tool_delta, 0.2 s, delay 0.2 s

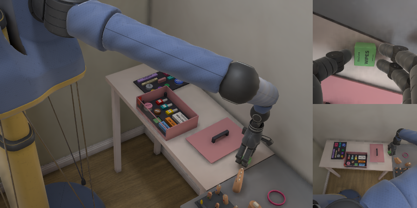R 453 1288 1150, 0 100 0, -62 0 -79, 44, tips 0 -34 176, 15 32 178, -15 32 178. Camera 1325, 3 65 76, 100 -4 0

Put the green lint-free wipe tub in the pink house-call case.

R500500500500500500486t500508501i500493500m500493500
